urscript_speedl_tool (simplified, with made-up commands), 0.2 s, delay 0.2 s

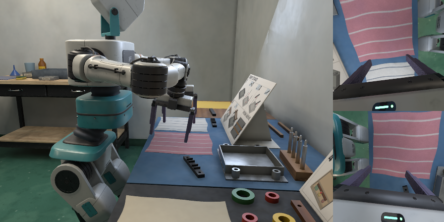R 10 315 950, -14 98 14, 97 17 -20, 128. L 60 312 1160, 0 100 0, -99 0 11, 128. Base. Camera 1180, 0 23 97, 100 0 0

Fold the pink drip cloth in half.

right: speedl(in_tool([-0.029, 0.044, -0.011, -0.27, -0.16, -0.13]), a=5)
right: rq_move(0)
left: speedl(in_tool([0.000, 0.000, 0.000, 0.00, 0.00, 0.00]), a=5)
left: rq_move(0)
set_base([0.000, 0.000, 0.00])
